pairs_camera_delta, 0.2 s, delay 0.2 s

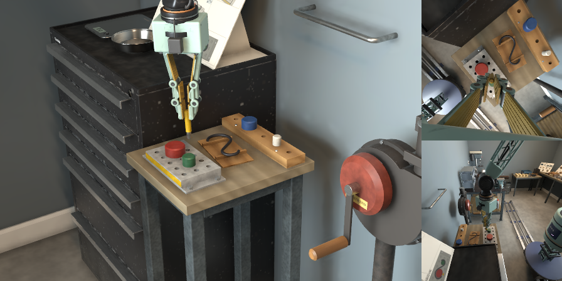R -60 -80 1771, 5 89 46, 97 6 -23, 14. Camera 858, -3 -89 -45

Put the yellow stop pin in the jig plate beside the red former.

position x=-66 y=+16 z=+6 rotation rx=-0.3 ry=-0.6 rz=+1.1 grip=-7
